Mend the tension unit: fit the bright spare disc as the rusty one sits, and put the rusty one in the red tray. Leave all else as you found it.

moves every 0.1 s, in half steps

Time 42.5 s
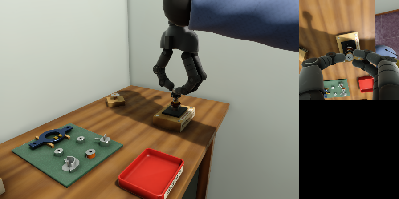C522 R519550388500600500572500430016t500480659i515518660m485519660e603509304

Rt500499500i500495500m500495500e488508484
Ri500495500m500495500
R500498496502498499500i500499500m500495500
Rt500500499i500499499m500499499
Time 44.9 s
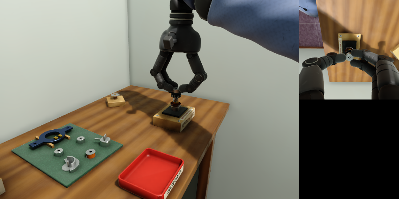C522 R519549387500600500412500547010t500481658i515514660m485514661e579517277

R501498497502416499500e502498504
R498498496501416497500e504498507
R499498498499416498500e502498508
R499498498499414498500e501498506
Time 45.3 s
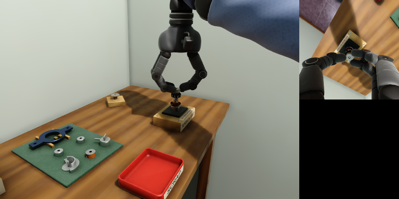C522 R519549388500600500401500486010t500481658i515514660m485514661e579517277

R499498498502416499500e500500504
R499498498502416499500e500498504
R499498498500414500500e498498505
R499498498499414498500e499498507
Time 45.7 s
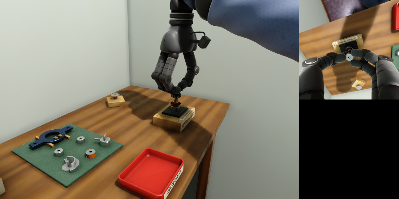C522 R519549388500600500428500430010t500481658i515514660m485514661e578517277

R498496496501416497500e501498506
R498496496502416499500e503498505
R499498498502414499500e504498503
R499498498502416499500e503500505
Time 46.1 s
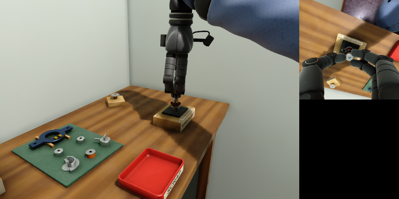C522 R519549388500600500475500403010t500481658i515514660m485514661e579517277

R498496496500416500500e500498504
R498496496500432500500
R499494498500462500500
R499492498
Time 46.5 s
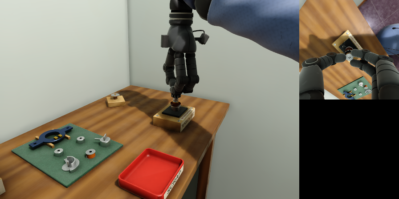C522 R519549388500600500529500404010t500480658i515514660m485513661e578516277

Rt500502499i500498499m500497497
Rm500497498
hold
hold
hold
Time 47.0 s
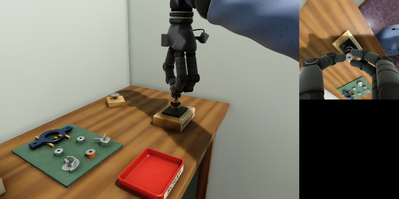C522 R519548388500600500530500405011t500480658i515514660m485513660e577516277

R498494496
R498484496e507500510
R498472496
R495458498502502499500
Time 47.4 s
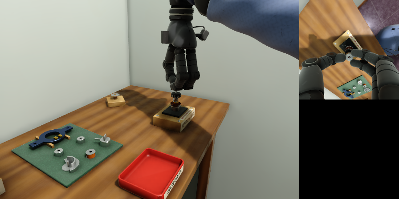C522 R519546388500600500530500405011t500480658i515514660m485513660e578516277

R488454499502506499500
R470472503500512500500
R449498505498518501500
R427522509500528500500
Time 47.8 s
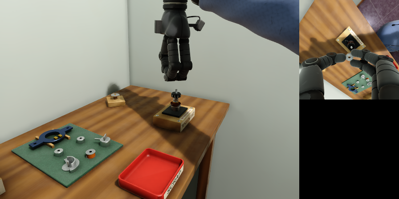C522 R513541389500600500522500402011t500480658i515514660m485513660e575514281

R411540510500534500500
R408552512500536500500
R408558512501536502500m500497498
R410562511501536502500t500503499
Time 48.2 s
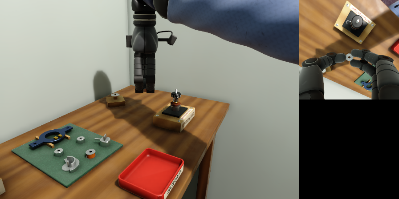C522 R495552392501600499496500400011t500480658i515514660m485513660e571509289

R412564507501536502500
R424562508504530503500
R441558507504524503500
R465548501501514502500
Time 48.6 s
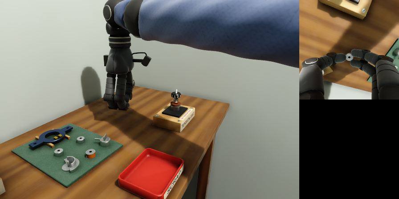C522 R479565394501600500474500403011t500480658i515514660m485513660e564503295

R484536499501506502500
R496528497
R499520498t500502499
R499510498
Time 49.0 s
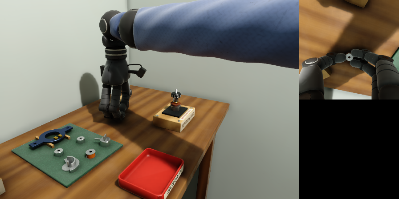C522 R477572394501600500472500404011t500480658i515514660m485513660e563502295

hold
hold
R499500498501504502500t500501500i500499500m500499499
R499500498501506502500t500501500i500500501m500500501
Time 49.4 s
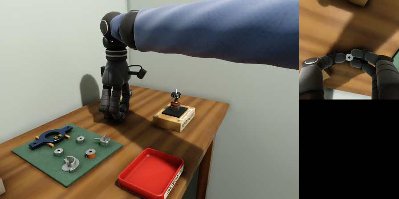C522 R477573394500600500470500405011t500480658i515514660m485514660e563502295

Rt500498500i500502500m500502500
R498498496500500500500t500497500i500503500m500503500
R498488496499496498500t500496500i500504500m500504500
R501474497t500492500i500510500m500510500
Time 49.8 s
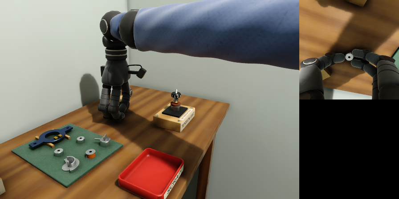C522 R477571394500600500471500404018t500477658i515517660m485517660e563503295

R504454498502496499500t500490501i500513500m500513500
R512440497t500493501
R532436493500500500500t500497500
R555440489
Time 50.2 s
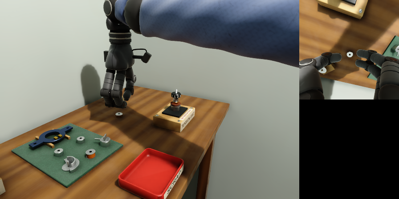C522 R482560393500600501472500404038t500469659i515529660m485529660e565504294

R572442487
R581444487
R587446487e544524485
R589452486
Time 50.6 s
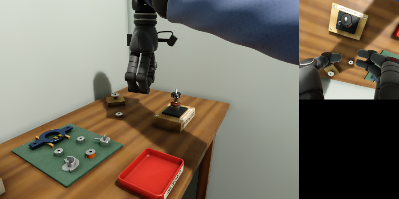C522 R499548391499600501472500404038t500469659i515529660m485529660e574511288

R591472485
R592494484
R577516485
R557528490
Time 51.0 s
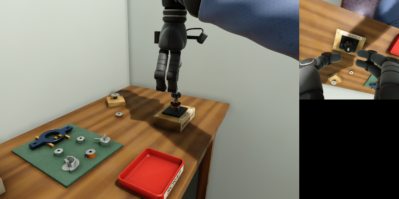C522 R516548388499600500472500404038t500469659i515529660m485529660e583516281

R530532494
R512526497
R501514497
hold
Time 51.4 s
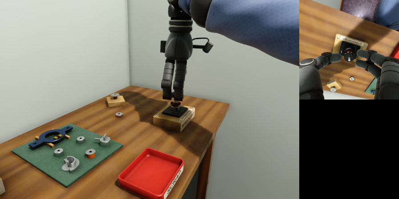C522 R519553388500600500472500404038t500469659i515529660m485529660e586518279

hold
hold
Rt500506500i500495500m500495500
R499498498
Rt500505500i500495500m500495500
